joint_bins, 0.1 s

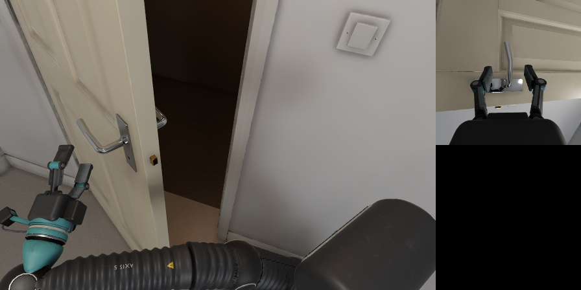R joints -78 35 42 -105 104 -28, 389 512 1007, 86 -48 18, -7 25 97, 62. Torso joints 59. Camera -57 456 1466, 59 -36 -72, -45 -89 8

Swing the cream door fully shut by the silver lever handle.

131 126 130 129 125 129 165 128
